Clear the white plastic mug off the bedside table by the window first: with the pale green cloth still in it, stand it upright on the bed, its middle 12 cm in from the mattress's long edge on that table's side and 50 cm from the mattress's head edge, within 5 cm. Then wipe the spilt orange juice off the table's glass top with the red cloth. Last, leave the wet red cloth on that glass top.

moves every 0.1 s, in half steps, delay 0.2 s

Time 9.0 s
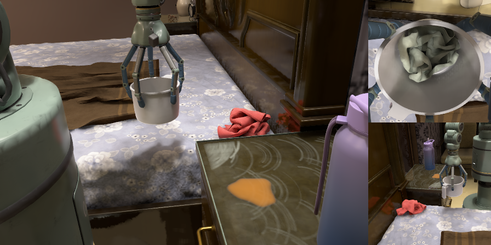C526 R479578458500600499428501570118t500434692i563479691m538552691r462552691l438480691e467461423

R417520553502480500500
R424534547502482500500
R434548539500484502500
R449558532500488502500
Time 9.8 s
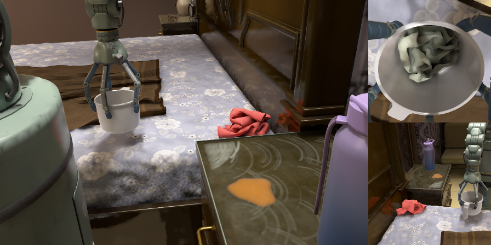C526 R448593477500600499412501548118t500434692i563479691m538552691r462552691l438480691e445480438

R500532498
R500522500
R500516500
R500508500
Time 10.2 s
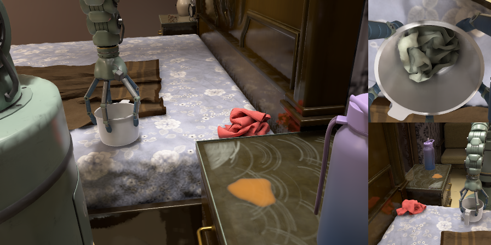C526 R446604478500600500412500548118t500434692i563479691m538552691r462552691l438480691e444490440

hold
R500500502
hold
Rt500509500i484506500m490487500r510487500l516505500
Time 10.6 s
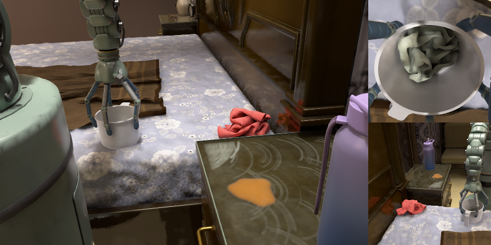C526 R446606478500600500412500548118t500434692i563479691m538552691r462552691l438480691e444491440

Rt500503500i495502500m497496500r503496500l505502500
Rt500499500i501500500m500501500r500501500l499500500
Rt500499500i501500500m501501500r499501500l499500500
Rt500498500i502499500m501501500r499501500l498499500
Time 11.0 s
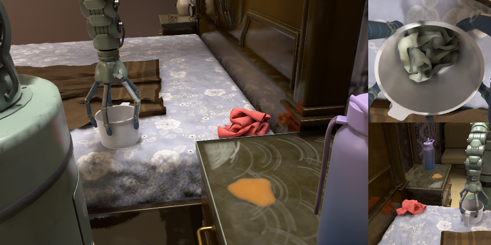C526 R446606478500600500412500548120t500433692i564479691m538553691r461553691l437480691e444491440

Rt500498500i502499500m501502500r499502500l498499500
Rt500495500i505498500m503505500r497505500l495498500
Rt500490500i509497500m506509500r494509500l491497500
Rt500486500i513496500m509512500r491512500l487496500
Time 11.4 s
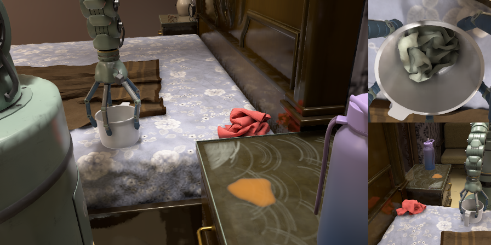C526 R446606478500600500412500548124t500431692i566478691m540555691r460555691l435479691e444491440

Rt500488500i511496500m507510500r493510500l488496500
hold
hold
hold
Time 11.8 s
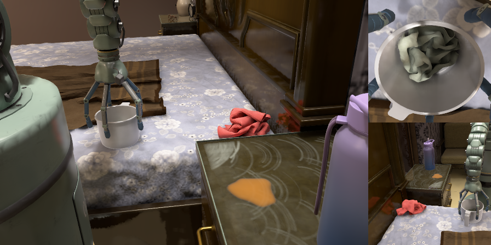C526 R446606478500600500412500548155t500416692i580474691m549567692r451568691l421474691e444491440

hold
hold
hold
hold
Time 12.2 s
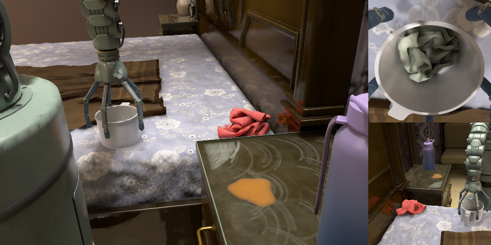C526 R446606478500600500412500548157t500415692i581474691m550568692r450568691l419474691e444491440

hold
R500488500t500508500i494502500m497496500r503496500l506502500
R500472500t500513500i489504500m494491500r507491500l511504500
R500448500t500513500i488504500m493490500r507490500l512504500
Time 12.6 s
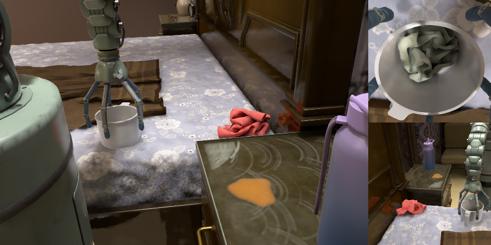C526 R446606478500600500412500548157t500415692i581474691m550568692r450568691l419474691e444491440

R502430500t500507500i488504500m493490500r507490500l512504500
R512424498500498498500i488504500m493490500r507490500l512504500
R524428499t500502500i490503500m494491500r506491500l510503500
R546450497502498498500t500505500i495502500m497496500r503496500l505502500
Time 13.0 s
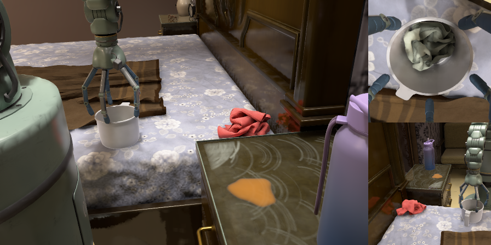C526 R446596478500600501412499548131t500429692i568478691m542558691r458558691l432478691e444483438

R571472498505496495500t500508500i497501500m498497500r502497500l503501500
R591488497507494493500t500499500i497501500m498497500r502497500l503501500
R600500493507494493500t500503500i490503500m493491500r507491500l511503500
R603506494507494493500i500500501m500499500r500499500l500500501
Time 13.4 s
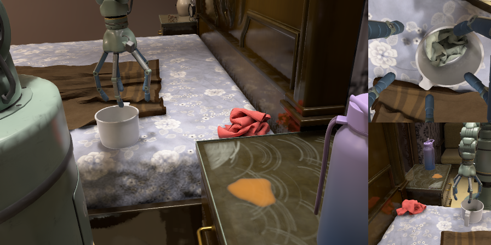C526 R459584478503600504411501545113t500435692i558481691m536550691r464550691l441481691e449473435

R603506496507494493500t500507500i498501500m499498500r501498500l502501500
R603506496509494492500t500504500i505498500m503505500r497505500l495498500
R605504494509496492500
R605502496509494492500l497499500
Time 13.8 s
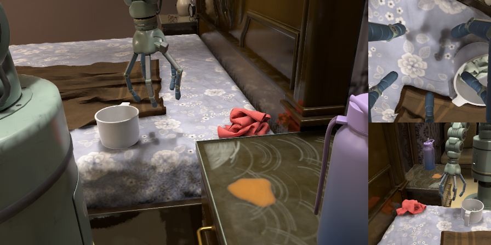C526 R481585477507599509409503541105t500438692i555482692m534546691r466546691l445482692e462473432

R605504496509494492500
R605504494508494490500
R603504494508494490500e550516476
R603504494511494492500e550522476
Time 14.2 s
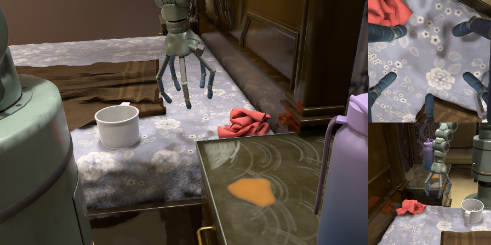C526 R505586477512598516407505537109t500439692i558481691m536549691r464549691l443481692e476475428

R601504495511496492500
R597504495508496490500
R583504498507496493500
R561502500505496495500
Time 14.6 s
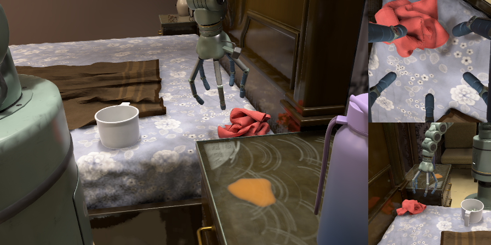C526 R527586476516596523406508534109t500439692i558481691m536549691r464549691l443481692e488480423

R536502497503498495500
R514502497
hold
hold
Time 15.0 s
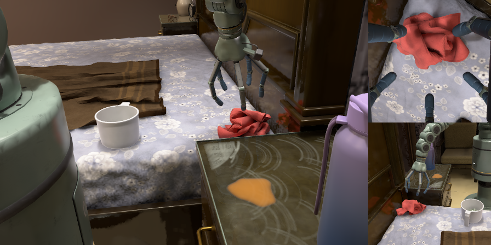C526 R539587476519595526406510532109t500439692i558481691m536549691r464549691l443481692e496485421

hold
hold
R503512504t500503500i497501500m498498500r502498500l502501500
R503528506t500505500i495502500m497496500r503496500l505501500
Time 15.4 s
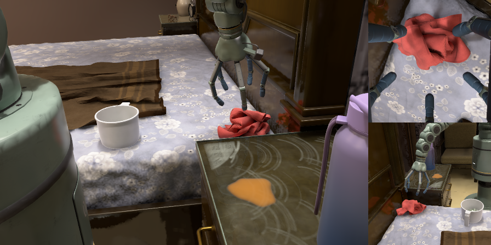C526 R539587476519595526406510532109t500439692i558481691m536549691r464549691l443481692e496484420

R506550509
R509564513t500504500i495502500m497496500r503496500l505502500
R511578512t500505500i495502500m497496500r503496500l505502500
R511578512i495502500m497496500r503496500
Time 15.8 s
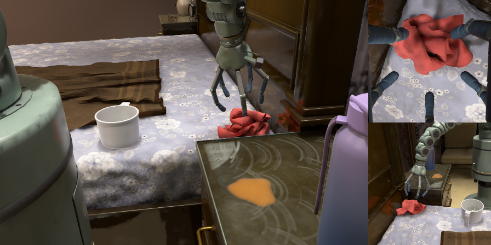C526 R540594477519595526406510532100t500444692i553483691m533545691r467545691l447483692e496490422

R505572507t500505500i495502500m497496500r503496500l505502500
R505560507t500505500i495502500m497496500r503496500l505502500
R505542503t500505500i495502500m497496500r503496500l505502500
R500532500t500505500i495502500m497496500r503496500l505502500
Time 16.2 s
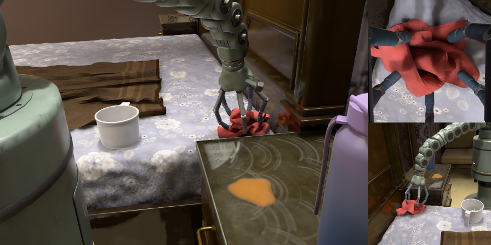C526 R541610479519595525406510532088t500450692i547485691m530541691r470541691l452485692e497509424

R500514502502500500500t500505500i495502500m497496500r503496500l505502500
R500506500t500505500i495502500m497496500r503496500l505502500
Rt500506500i495502500m497496500r503496500l505502500
R500502500t500506500i495502500m497496500r503496500l505502500
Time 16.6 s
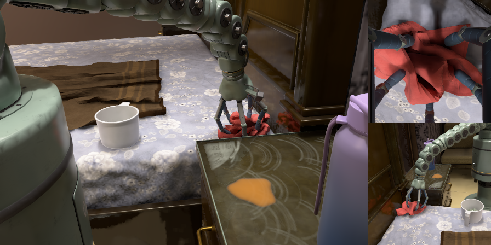C526 R542616480519595526406510532078t500455692i542486691m527537691r473537692l458486692e497517423

R502504500t500506500i495502500m497496500r503496500l505502500
Rt500506500i495502500m497496500r503496500l505502500
Rt500506500i495502500m497496500r503496500l505502500
R500502500t500506500i495502500m497496500r503496500l505502500
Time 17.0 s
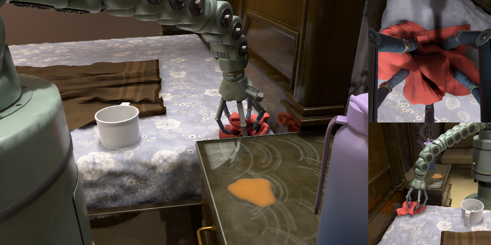C526 R542616480519595526406510532065t500463692i535489692m524532691r477531692l464488692e498517423

R500504500t500506500i495502500m497496500r503496500l505502500
Rt500506500i495502500m497496500r503496500l505502500
Rt500506500i495502500m497496500r503496500l506502500
R500502500t500506500i495502500m497496500r503496500l506502500
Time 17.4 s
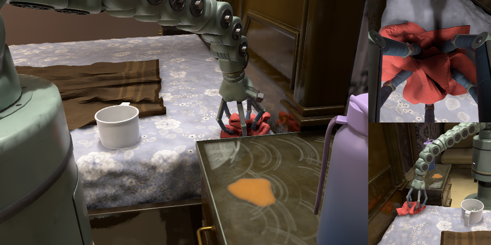C526 R542616480519595526406510532054t500470692i530490691m521529691r480527692l469490692e498518423

Rt500506500i495502500m497496500r503496500l506502500
R500502500t500506499i495502500m497496500r503496500l506502499
R500504500t500507499i495502500m497496500r503496500l507502499
Rt500506499i495502500m497496500r503496500l507502499
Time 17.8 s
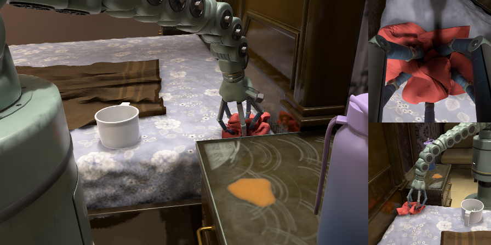C526 R542617480519595526406510532040t500478692i523492692m517524692r484522692l475492692e498518423

Rt500505500i495502500m497496500r503496500
R500502500t500505500i494502499m497496500r503495500l506502499
R500504500t500505500i493502499m497495500r503495500l507502499
Rt500506499i493502499m496495499r504495499
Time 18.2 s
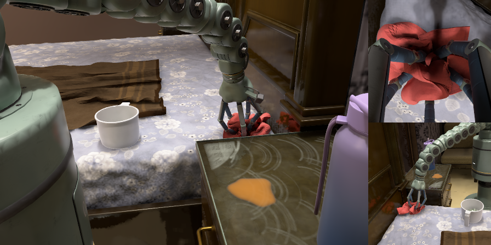C526 R542617480519595526406510532030t500483692i520494692m515520692r487518692l478493692e497519423

Rt500506499r504494499l507502499
Rt500506499i493502499m496495499r504494499l508503498
Rt500501499i492502499r504494499l503501498
Rt500501499i496501499m496495499r505494499
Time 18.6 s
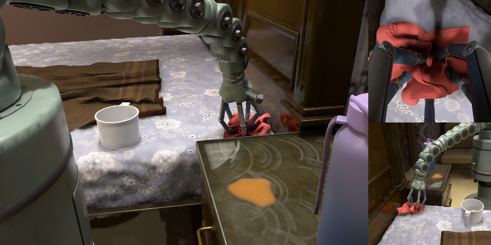C526 R542617480519595526406510532024t500486692i517494693m513518692r489515692l479493693e497519423

Rm496494499
Ri497501498r505493498l503501499
Rm496494499r502497498l502501499
Rt500502499m495494499
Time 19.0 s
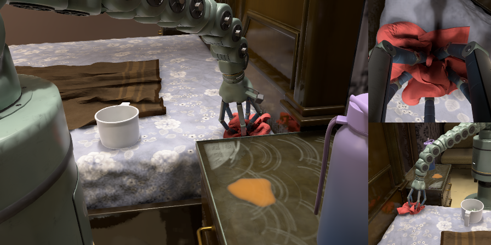C526 R542617480519595526406510532023t500485692i517494693m512517692r490514693l478493692e497519423

Rt500515494i478507491m487482491r514481490l521507492
Rt500529486i459513478m476466479r525465478l540513480
Rt500539478i447517465m468456466r533455465l553517468
Ri449516467m469458468r531457467l550516470
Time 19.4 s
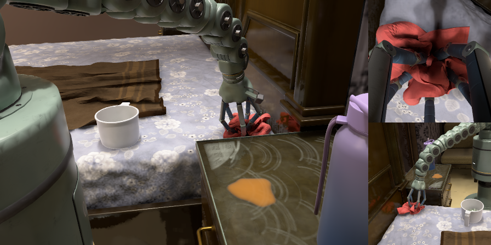C526 R542617480519595526406510532019t500486691i516495692m511515693r491512692l479493692e497519423

R500492500
R500478498
R500456500i451516468
R500434502
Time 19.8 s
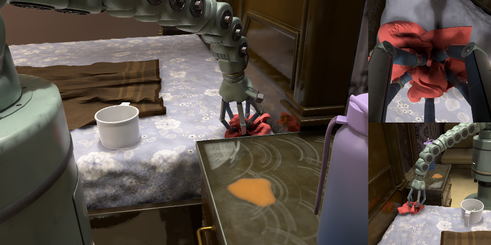C526 R542616479519595526406510532013t500489690i513496690m509512690r493510690l484495690e498518423

R500418498498502502500
R500412490495502505500
R500410480493504505500
R501404473491506508500
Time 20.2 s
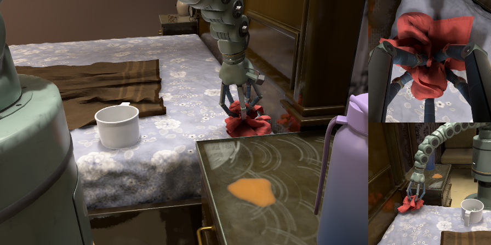C526 R541602479518595526406509533013t500489690i513496690m509512690r493510690l484495690e498504423

R497408464486508511500
R499408462486510513500
R497416462486510513500
R499424465486508511500l547515471
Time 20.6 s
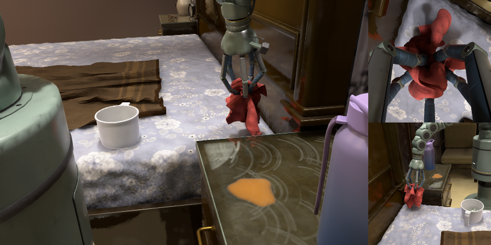C526 R541582472514597519407507536013t500489690i513496690m509512690r493509690l484495690e499486421

R499446476489506508500
R499468482493504507500
R500484492
hold
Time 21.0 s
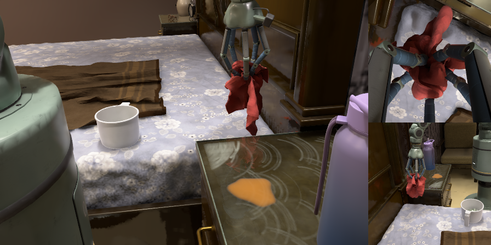C526 R540568465509599511409503541013t500489690i513496691m509512690r493509690l484495690e500476419

R500500500498500500500
hold
hold
hold
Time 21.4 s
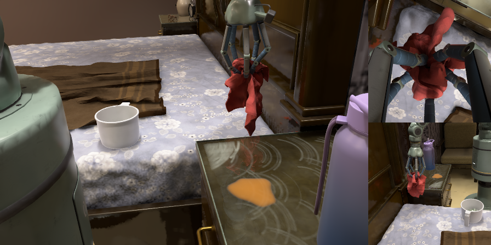C526 R540567464507599510409503541013t500489690i513496691m509512690r493509690l484495690e501476419

hold
hold
hold
hold
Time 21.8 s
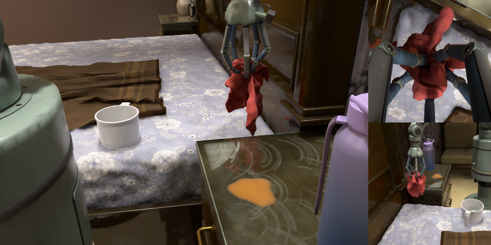C526 R540567464507599510409503541013t500489690i513496691m509512690r493509690l484495690e501476419

hold
R500500500500502500500
hold
hold
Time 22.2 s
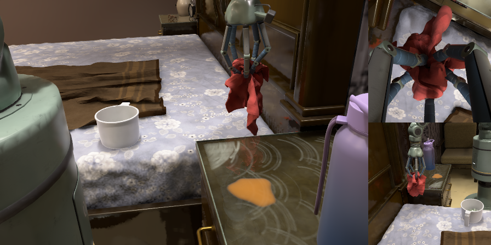C526 R540567464507599510409503541013t500489690i513496691m509512690r493509690l484495690e501476419

hold
hold
hold
hold
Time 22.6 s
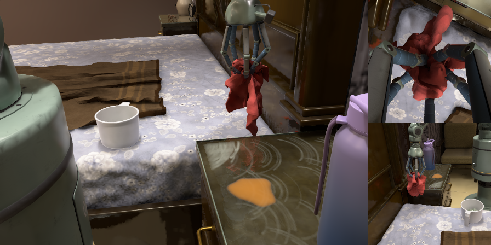C526 R540567464507599510409503542013t500489690i513496691m509512690r493509690l484495690e501476419

hold
hold
hold
hold
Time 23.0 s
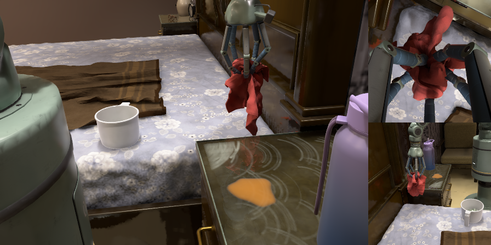C526 R540567464507599510409503542013t500489690i513496691m509512690r493509690l484495690e501476419

hold
hold
hold
hold
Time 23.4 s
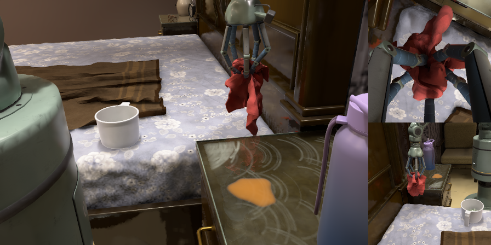C526 R540567464507599510409503542013t500489690i513496691m509512690r493509690l484495690e501476419

hold
hold
hold
R500496488498506500500
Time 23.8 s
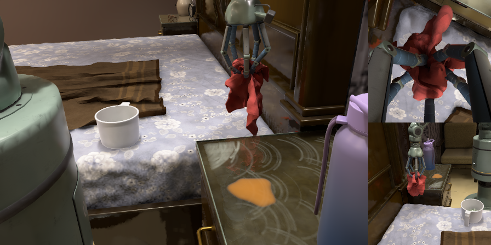C526 R540567464507599510409503542013t500489690i513496691m509512690r493509690l484495690e501476419

R499494474498512500500
R497490452498522502500
R492490428499530504500
R491486420499534504500t500536480
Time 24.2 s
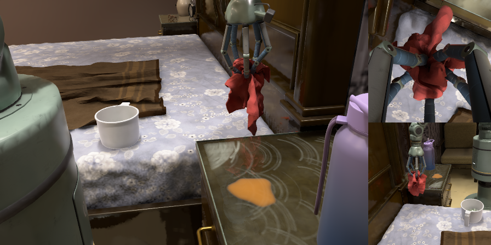C526 R540566461508599509412503547013t500489690i513496691m509512690r493509690l484495690e501473417

R490486418497536505500
R492488416495536505500
R492488416497536505500
R492492416497536507500
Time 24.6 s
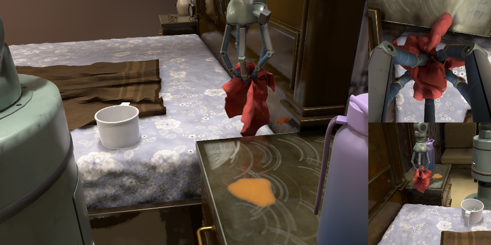C526 R538564446507600507424501565012t500489690i513496690m508512690r493509690l484495690e501460407

R491500412497536507500m471460470
R491510410497536505500
R490522406495536505500
R493534412497532505500
